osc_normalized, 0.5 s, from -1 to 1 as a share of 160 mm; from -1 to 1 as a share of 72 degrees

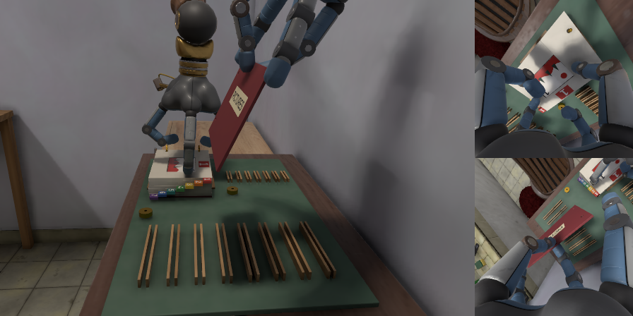R 696 -170 1183, -42 0 -91, 91 1 -42, 0, tips 0 -8 178, 121 0 175, 0 9 178, -116 0 177. L 607 106 955, -5 0 -100, 1 100 0, 102, tips 0 60 180, 34 0 132, -1 -62 180, -34 0 133. Base. Camera 613 -627 1217, 13 93 -34, 99 -12 5

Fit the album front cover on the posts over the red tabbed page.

[0.000, 0.000, 0.000, 0.000, 0.000, 0.000, 1.00, 0.000, 0.000, 0.000, 0.000, 0.000, 0.000, 0.000, 0.000, 0.000, 0.000, 0.000, 0.000, -0.031, -0.009, 0.194, 0.024, -0.167, -0.160, -0.03, 0.000, -0.012, -0.004, 0.000, 0.000, 0.000, -0.001, -0.002, -0.010, 0.000, 0.000, 0.000, 0.000, 0.000, 0.000]
